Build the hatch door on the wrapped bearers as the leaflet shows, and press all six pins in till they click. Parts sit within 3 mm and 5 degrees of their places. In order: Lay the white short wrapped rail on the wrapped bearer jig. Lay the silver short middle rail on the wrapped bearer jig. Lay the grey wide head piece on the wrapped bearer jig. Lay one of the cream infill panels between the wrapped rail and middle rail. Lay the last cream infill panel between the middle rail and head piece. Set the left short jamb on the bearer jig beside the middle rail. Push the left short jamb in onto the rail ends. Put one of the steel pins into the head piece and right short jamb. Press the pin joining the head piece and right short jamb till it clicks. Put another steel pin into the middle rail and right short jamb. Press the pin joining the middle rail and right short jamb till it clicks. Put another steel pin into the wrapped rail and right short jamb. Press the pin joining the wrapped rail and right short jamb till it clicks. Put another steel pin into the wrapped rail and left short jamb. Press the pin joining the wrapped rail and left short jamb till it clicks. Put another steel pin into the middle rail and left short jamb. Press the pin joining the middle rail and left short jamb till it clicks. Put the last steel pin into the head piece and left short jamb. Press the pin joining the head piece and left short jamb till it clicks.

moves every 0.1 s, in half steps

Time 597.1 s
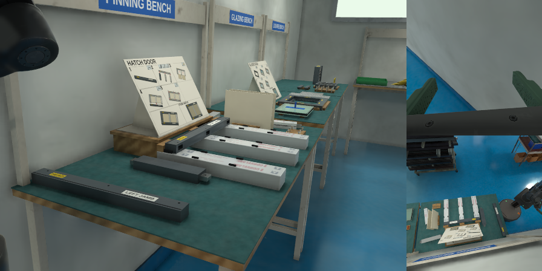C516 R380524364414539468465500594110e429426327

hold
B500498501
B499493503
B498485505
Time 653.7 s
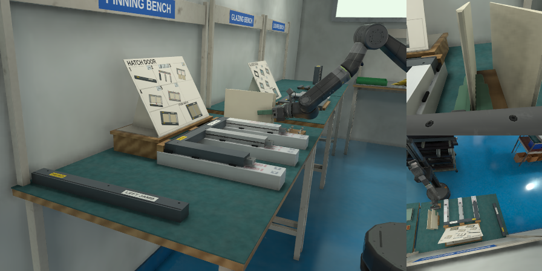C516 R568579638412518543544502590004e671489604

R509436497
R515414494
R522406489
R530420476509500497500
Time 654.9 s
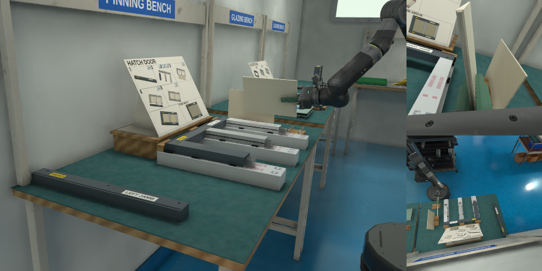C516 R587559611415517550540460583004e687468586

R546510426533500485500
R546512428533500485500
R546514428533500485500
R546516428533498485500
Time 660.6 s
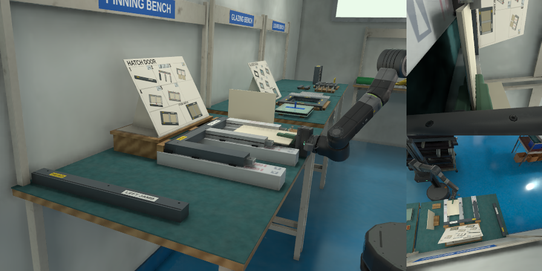C516 R577589570420499559501400500004e676513558

R440496531
R440498531
R447498528
R458498524
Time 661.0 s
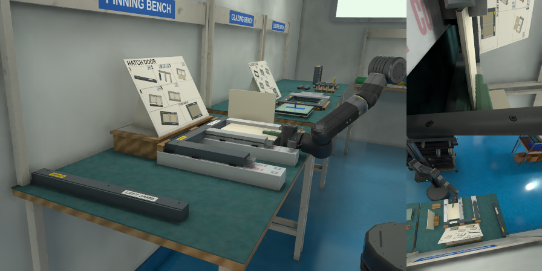C516 R562589577420499559501400500004e672520564

R471498518
R480498511
R489498506
R495498505
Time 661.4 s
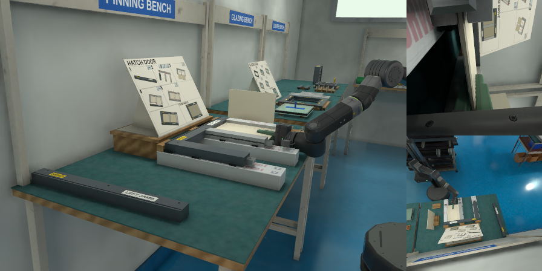C516 R558589579420499559501400500004e670523567

hold
hold
R499498504500500500518
hold
R499498504
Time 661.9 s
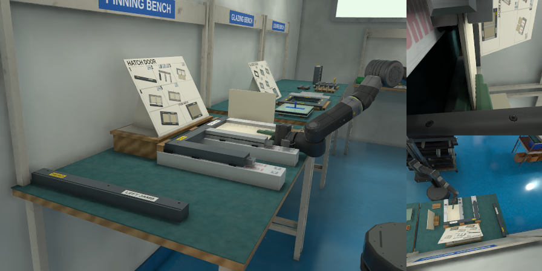C516 R558589579420500559500400500004e670523567

hold
hold
hold
R509496495
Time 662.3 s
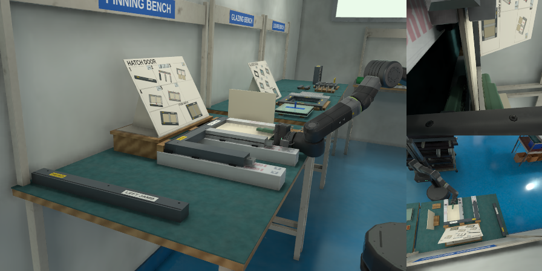C516 R558589579420499560501400500022e670524567

R517496493
R533498485
R550498478
R564496470
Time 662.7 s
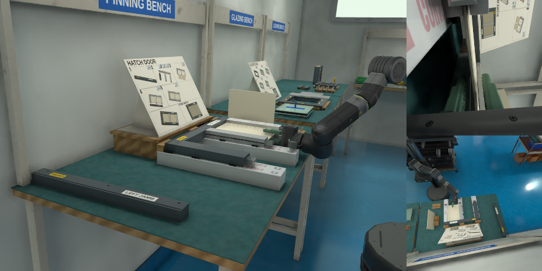C516 R566589575419499559501400500022e672520564

R570496467
R568482468
R559460473
R547442485496502501506
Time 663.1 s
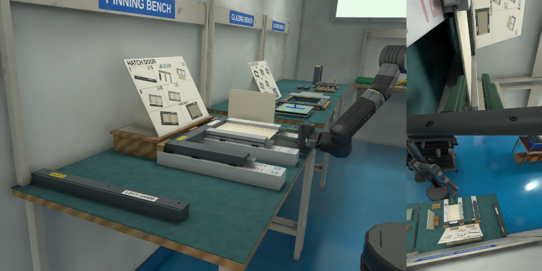C516 R579584569419499559501400500022e677509558

R538436502491502505500
R527448523484500510500
R519468544474500512500
R513484557469500515500
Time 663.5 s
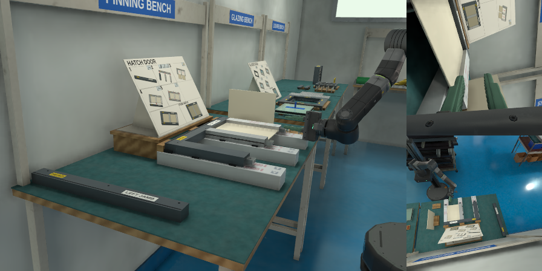C516 R584575575419503559508401515028e680496560

R512486561467500517500
R512490561467500515500
R514488561467502515500
R515492559467500515500
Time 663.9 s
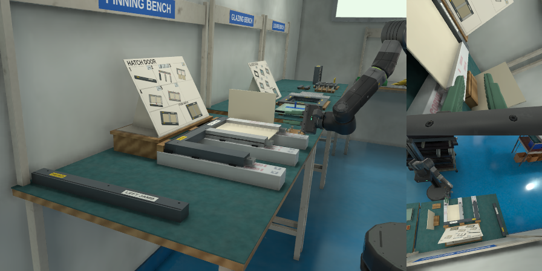C516 R586573586419507558518408536028e680488568

R513492559467500517500
R513494559467500517500
R515494559469500515500
R515496559469500515500
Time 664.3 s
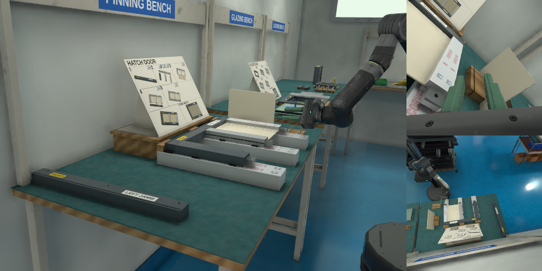C516 R589572600417512555529424559028e680482576

R513498559467502517500
R513502559467502517500
R513502559467500515500
R513502559467500515500
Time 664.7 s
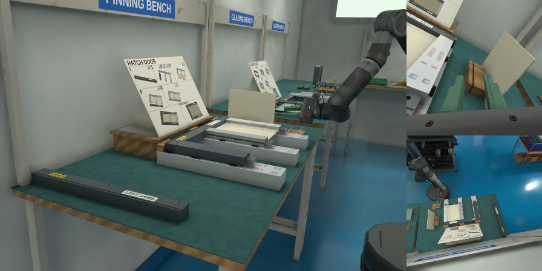C516 R591573613416515552537445575028e680478584

R515504559469500517500
R515506557469500517500
R513508557467500515500
R513508559467500517500
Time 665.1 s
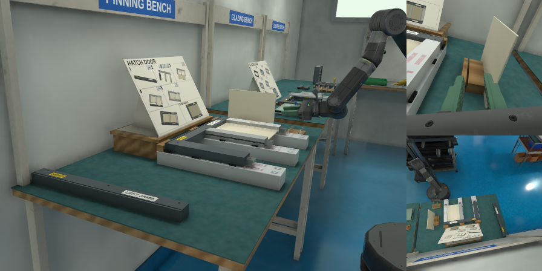C516 R593575625414517548542470586028e679477592

R513510559467500517500
R511510556469500515500
R507508556471502514500
R499508546478502511500
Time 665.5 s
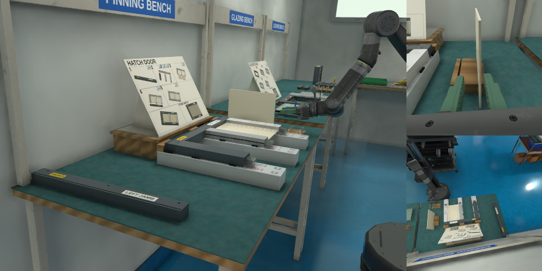C516 R595577638412518545544494589028e677478600

R483508532489500506500
R481504517
R491500507
hold
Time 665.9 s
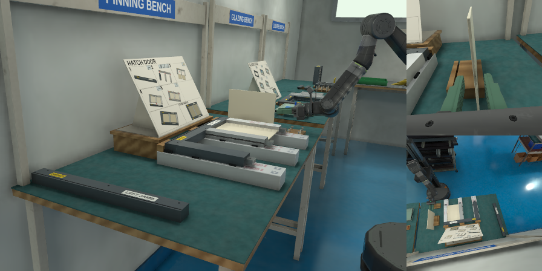C516 R591578641412518544544498590028e676480604

hold
hold
R495500503
R489500508
R475504516
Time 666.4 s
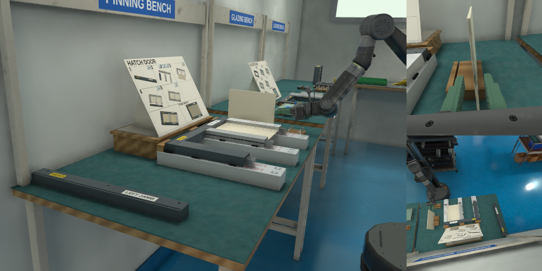C516 R589578642412518544544498590028e675481604

R464506521
R458508524
R455506525
R458506524
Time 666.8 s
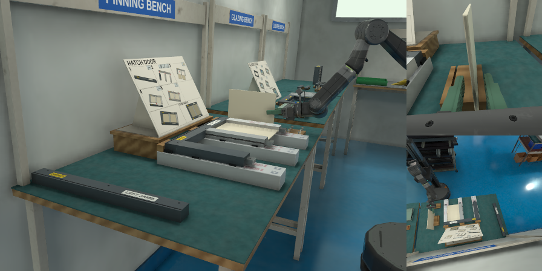C516 R580581647412518544544498590028e673486608

R462504520
R473504516
R484502512
R493498505502500502500
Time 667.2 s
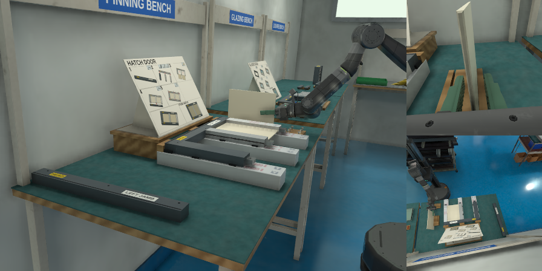C516 R574582650412517544544498590028e671490610

hold
R502498500500500500500
R502498500500500500472
hold
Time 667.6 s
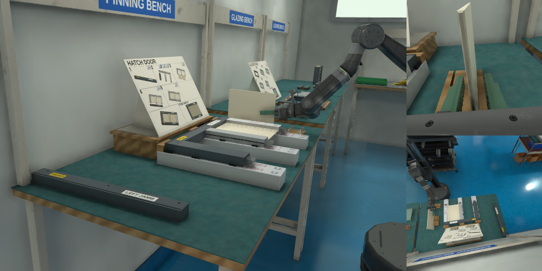C516 R574582650412517544544497590028e671490610

hold
hold
hold
hold
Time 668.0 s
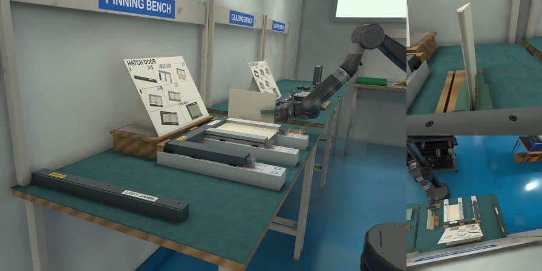C516 R574582650412517544544497590004e670490610

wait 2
R502488500
R502478500
R504458501
R506442499500500502500
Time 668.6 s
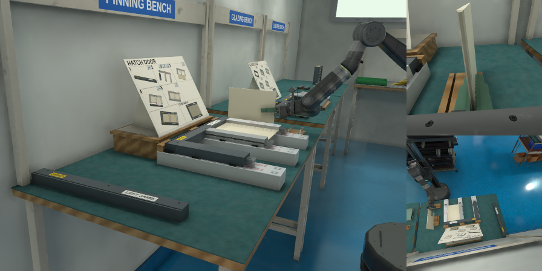C516 R574578650412517544544497590004e672487610

R513426496
R522418491
R533422485
R544434479
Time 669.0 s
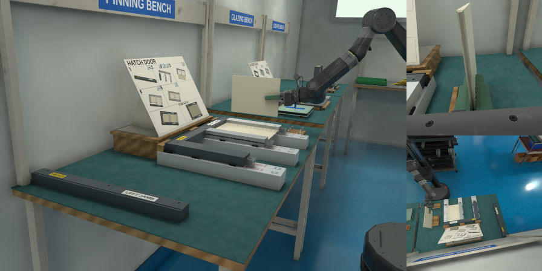C516 R577564648412518544544497590004e680473609

R559454473
R572472467
R577488464
R572494465
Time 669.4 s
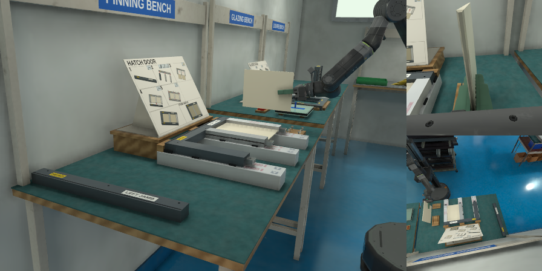C516 R592556641412517544544497590004e688463605

R555498474
R535498485
R517498495
hold
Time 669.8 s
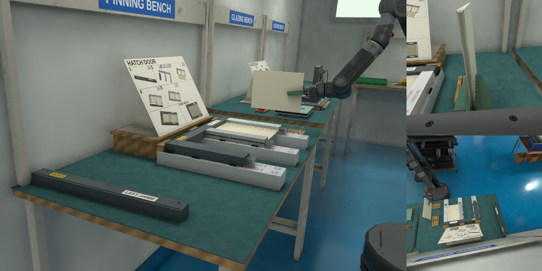C516 R600556637412517544544497590004e691460602

hold
hold
R502498500502500502500
B501503500
B504510500
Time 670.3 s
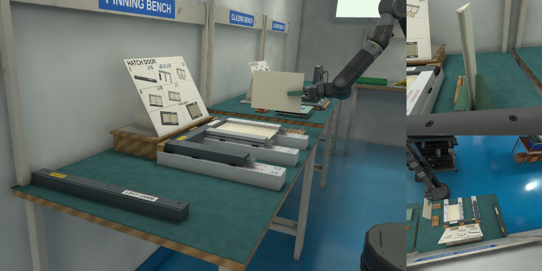C516 R600556637412517544544497590004e690460601

B507521500
R500498498 B511532499
B515542499
B517549499
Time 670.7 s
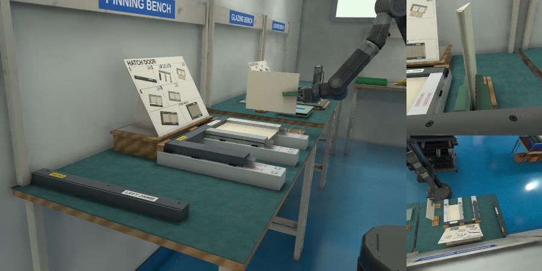C516 R591556628412517544545497589004e680460592

B519555499
B521560499
B522562499
B522562499
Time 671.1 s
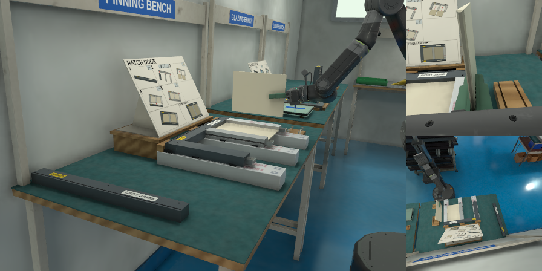C516 R571556609412517545545497589004e661460574

B521559499
B519555500
B517549500
B515542499
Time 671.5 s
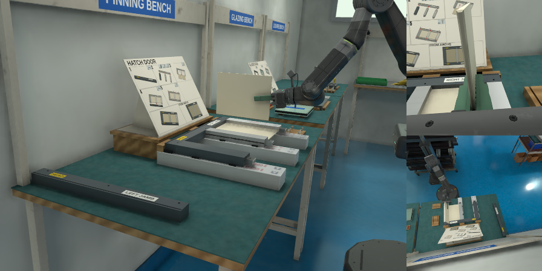C516 R553556591412517545545497589004e643460556

B511532499
B507522500
B504510500
hold
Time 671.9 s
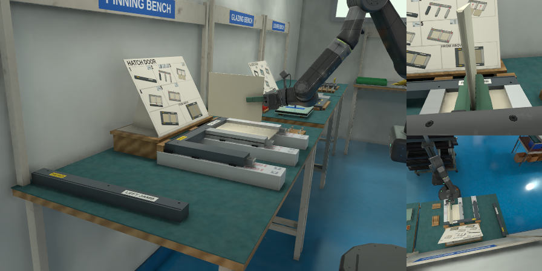C516 R546556584412517545545497589004e636460549

hold
hold
hold
hold
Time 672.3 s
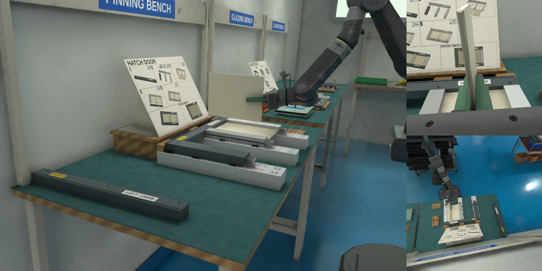C516 R546556585412517545545497589004e635460549

hold
R515500482509500497500
R528502462517500493500
R539502444526500490500
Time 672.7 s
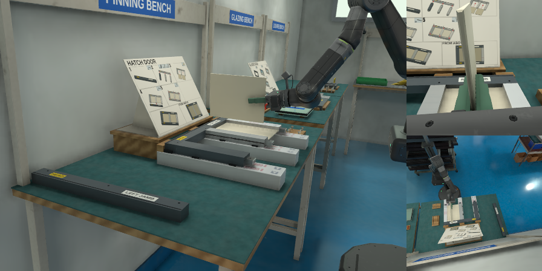C516 R548556581413517546545490589004e636460546

R545504434531500487500
R550506431533500485500
R550506431533500485500
R550508431531500485500
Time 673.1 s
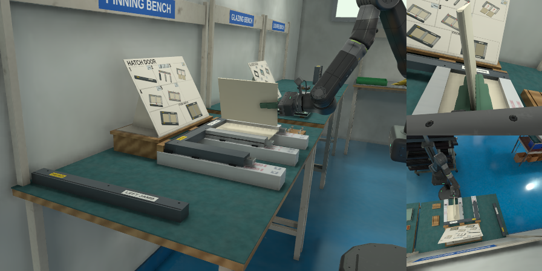C516 R558558566415515550542465583004e639460535

R548510431531500485500
R548510431533498485500
R548512429533498485500
R548514429533500485500
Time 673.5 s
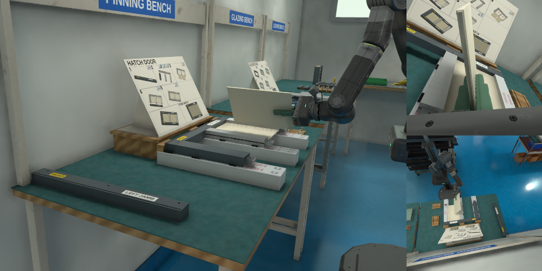C516 R567560553416514552537444574004e641461522

R548516429533500485500
R548516431531500485500
R548516431531500485500
R548520431533498485500
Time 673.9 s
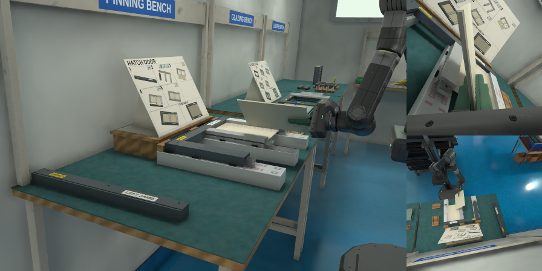C516 R579565535418511556528422556004e645466509

R548522429532498487500
R548522431532500487500
R548524431531500485500
R548526431531500485500
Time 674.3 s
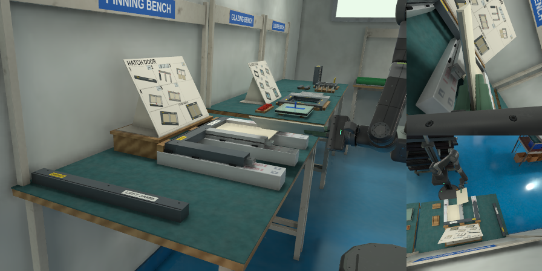C516 R588569521419507558519409537004e649473494

R548526431533500485500
R546528430533498485500
R546528430531498485500
R540530438528500488500
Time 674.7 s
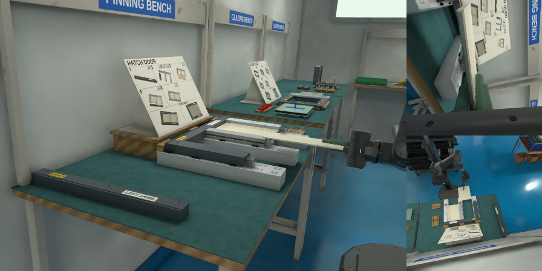C516 R599577504419503558505401512004e656481481

R530534450524500490500
R508542477515500494500
R490544500
R478532513
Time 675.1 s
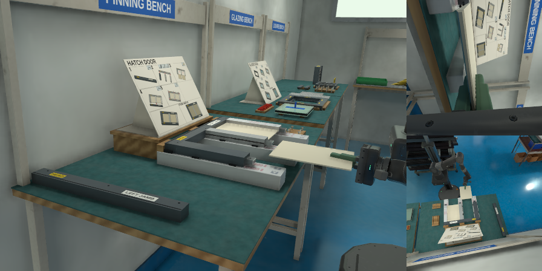C516 R602584497419500559500400500004e657492474

R475516514
R480506511500500500500
R487502508
hold
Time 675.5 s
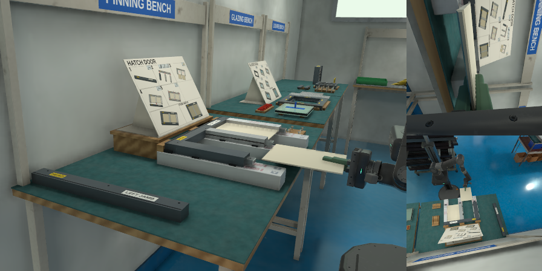C516 R597588500419500559500400500004e653494475

hold
hold
R500498502
R497498504
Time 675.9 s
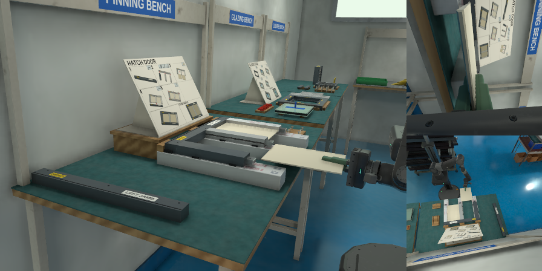C516 R597588500419500559500400500004e653494476

R493498503
R491500505
R487500508
R482498511
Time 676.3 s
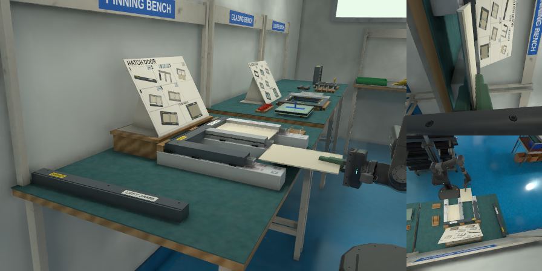C516 R594589501419500559500400500004e651495476

R478498513
R476498512
R478498513
R480498511
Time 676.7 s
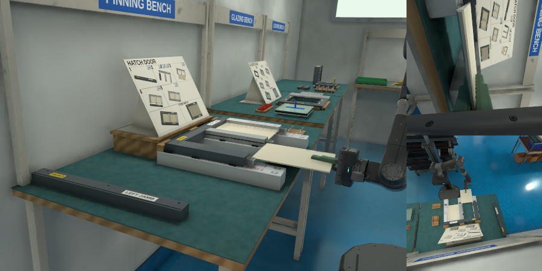C516 R589589503419500559500400500004e648495479

R482498509
R484498510
R489496508
R493496505
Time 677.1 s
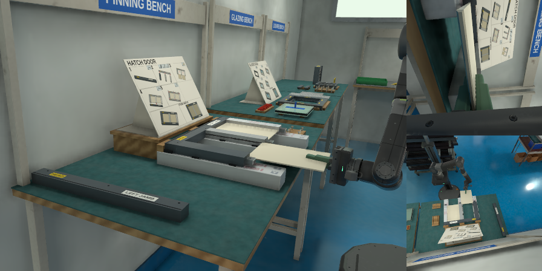C516 R586589505419500559500400500004e646495481

hold
hold
hold
R497498504
R491498507
